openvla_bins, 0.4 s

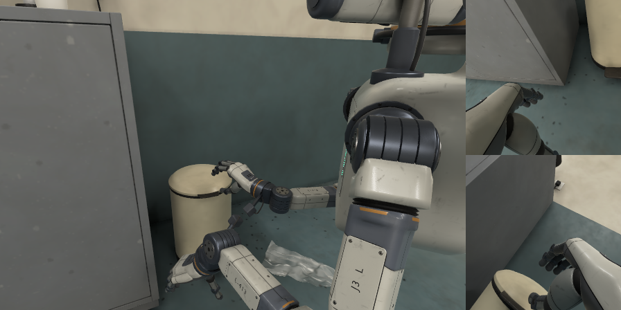R -44 87 846, -65 27 71, -39 -92 0, 45, tips 15 17 124, 21 77 125, 4 77 125, -12 78 122, -27 80 110. L -88 333 648, 11 89 45, 90 10 -42, 96, tips 15 12 123, 21 -106 124, 4 -106 125, -13 -107 122, -28 -104 102. Camera 817, 1 -93 -36

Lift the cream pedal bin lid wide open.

128 154 138 128 128 128 120 128 128 128 128 128 128 128 128 128 128 128 128 128 128 128 128 153 138 128 128 128 255 128 128 128 128 128 128 128 128 128 128 128 128 128 128 128
